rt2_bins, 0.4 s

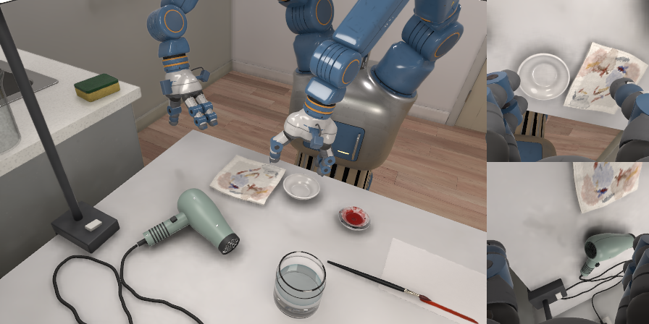R 541 -283 153, 20 33 -92, 24 90 37, 115, tips 0 -72 116, 15 70 117, -15 70 117. L 525 -2 129, 14 -15 -98, 44 -87 20, 84, tips 0 52 117, 15 -54 119, -15 -54 119. Camera 1111 159 583, -70 -36 -62, -47 88 2

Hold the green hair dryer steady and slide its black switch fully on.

0 177 143 136 170 114 95 0 128 128 128 128 128 128 128 128 128 166 91 133 105 118 181 48 128 142 127 128 117 126 128 117 126
